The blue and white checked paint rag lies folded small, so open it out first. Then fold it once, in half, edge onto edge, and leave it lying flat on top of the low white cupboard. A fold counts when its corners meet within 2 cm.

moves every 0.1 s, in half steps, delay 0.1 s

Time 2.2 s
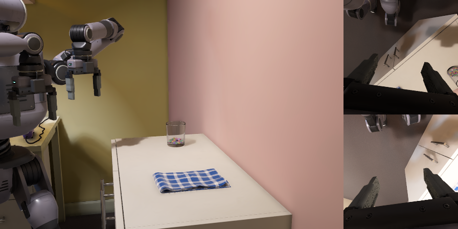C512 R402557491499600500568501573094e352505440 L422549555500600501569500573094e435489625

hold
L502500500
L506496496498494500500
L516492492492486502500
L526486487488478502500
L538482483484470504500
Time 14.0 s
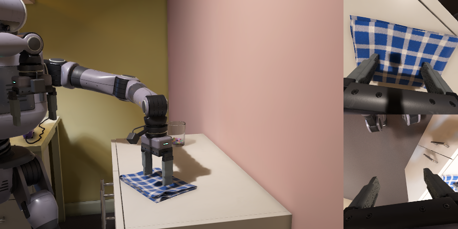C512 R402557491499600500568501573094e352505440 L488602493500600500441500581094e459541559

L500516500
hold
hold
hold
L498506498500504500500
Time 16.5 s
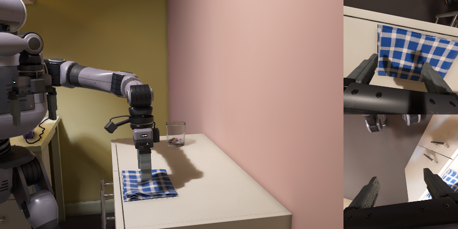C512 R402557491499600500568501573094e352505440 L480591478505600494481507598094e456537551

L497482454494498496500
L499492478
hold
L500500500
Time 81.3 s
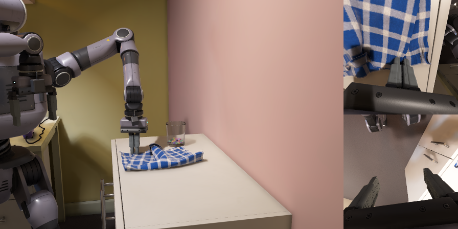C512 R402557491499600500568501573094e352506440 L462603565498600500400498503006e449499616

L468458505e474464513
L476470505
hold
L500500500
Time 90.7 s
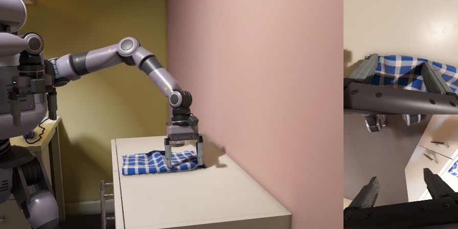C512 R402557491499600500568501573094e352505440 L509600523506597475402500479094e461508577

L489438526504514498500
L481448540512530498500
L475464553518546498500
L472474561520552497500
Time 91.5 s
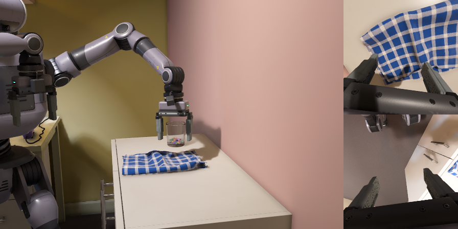C512 R402557491499600500568501573094e352506440 L499584544500600495407502538094e455495592

L487490532510524500500
L492494514506512500500
L498498504
hold
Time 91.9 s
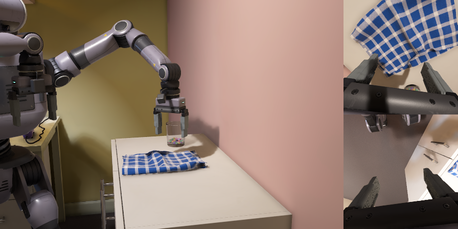C512 R402557491499600500568501573094e352506440 L497583548500600500413500549094e454493595

hold
L494508498500488500460
L486516496500474500460
L478524495500458500460e500498496
L472530493498444500460e502502498
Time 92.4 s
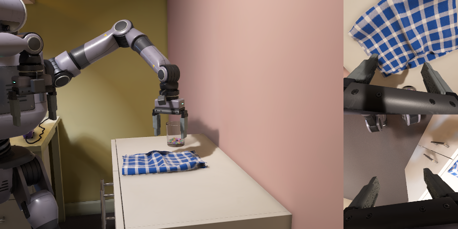C512 R402557491499600500568501573094e352505440 L495585548500600500407500537070e454493594

L468536493498438500471e504506498
L468536493500438500500e504508496
L474534497500450500500e504504492
L482536502498464500500e504502488
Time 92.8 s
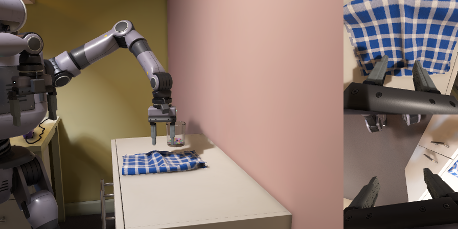C512 R402557491499600500568501573094e352506440 L489592546500600500400500493049e454494593

L488542510498478500500e506508492
L490546518
L493534528
L493520536
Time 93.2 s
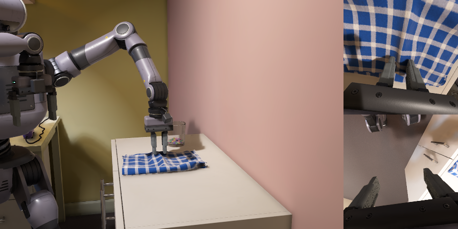C512 R402557491499600500568501573094e352505440 L486601549500600500402500480026e456496592

L493510538
L493506540
L493504540
L493500538
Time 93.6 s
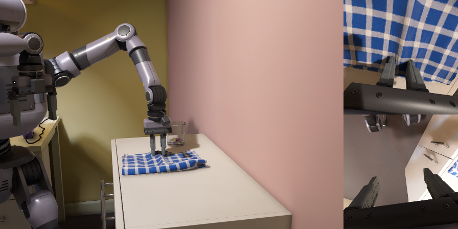C512 R402557491499600500568501573094e352505439 L485603558500600499402500480026e454496599

L497480528
L506456514502500500540
L536442499502500500540
L568442488500500500540
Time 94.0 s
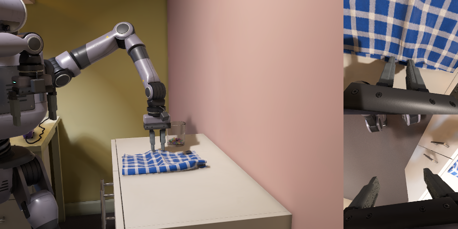C512 R402557491499600500568501573094e352505439 L485597562501600500402501480026e451494604

L590454484500500502540
L590468482500500502528
L574476484
L550484489
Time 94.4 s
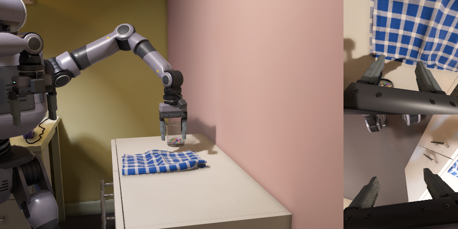C512 R402557491499600500568501573094e352505440 L504588559500600499402499480066e455498598

L526492493
L508498498
hold
hold
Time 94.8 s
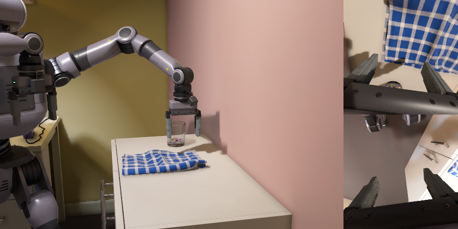C512 R402557491499600500568501573094e352505440 L508587558500600499402500480094e456499596

hold
hold
L509504480498508490460
L521510455493516480460
L532516427487524470460
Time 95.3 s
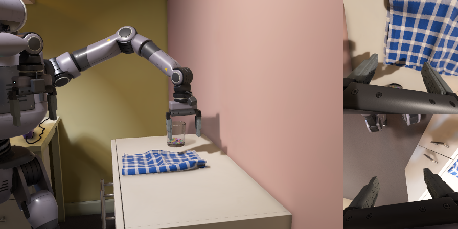C512 R402557491499600500568501573094e352505439 L510588553507600497401506486094e457499594

L540520409483530462500
L541520399481534458460
L540520405483532460460
L530524427487524470460
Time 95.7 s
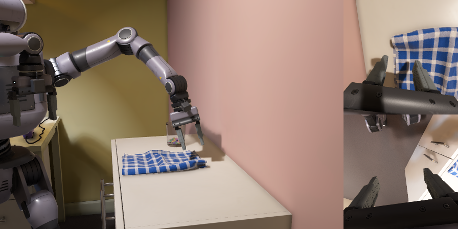C512 R402557491499600500568501573094e352505440 L519592534531593481406533506054e458501586

L521528453492514482460
L513532474
L510534484498502496480
L508534488
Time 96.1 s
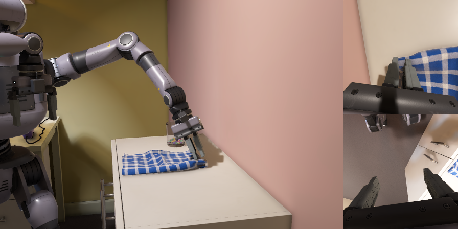C512 R402557491499600500568501573094e352505440 L522599526538589475409541510004e460506580

L508532492
L504520496
hold
hold
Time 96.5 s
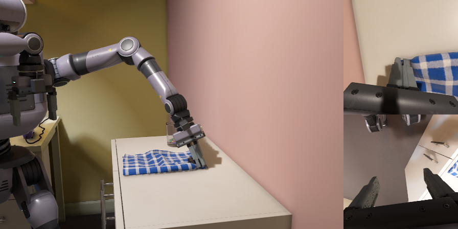C512 R402557491499600500568501573094e352505439 L523603525538589475410542510004e461509578

L500502500
L500500500
L496484502
L488466506500498502540
L470448515502496504540
L449446523504496508540e479444539
